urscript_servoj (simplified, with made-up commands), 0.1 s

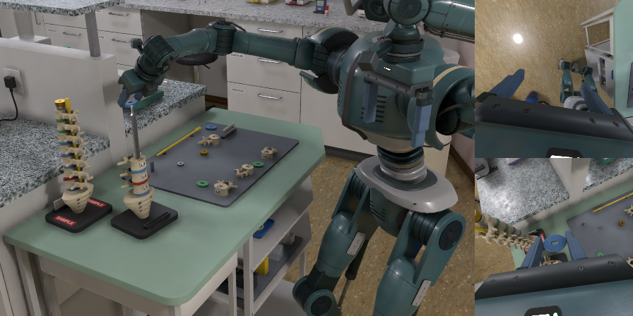R joints 101 45 -92 83 -125 107 99, 572 -395 1129, 23 -63 -74, -94 -34 0, 45. L joints -2 124 32 107 -47 104 -147, 323 334 1262, 0 0 -100, 0 -100 0, 110. Torso joints 427. Base. Camera 954 999 1639, -40 -80 -44, -89 46 -2
right: servoj([1.7632, 0.7840, -1.6073, 1.4524, -2.1747, 1.8711, 1.7364])
right: rq_move(151)
left: servoj([-0.0299, 2.1722, 0.5642, 1.8640, -0.8231, 1.8075, -2.5676])
left: rq_move(0)
set_torso([0.427])
set_base([0.000, 0.000, 0.0000])

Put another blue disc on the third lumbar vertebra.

right: servoj([1.7922, 0.6417, -1.5875, 1.3315, -2.1635, 1.8831, 1.6890])
right: rq_move(157)
left: servoj([-0.0293, 2.1714, 0.5639, 1.8649, -0.8228, 1.8073, -2.5671])
set_base([0.000, 0.000, -0.0003])
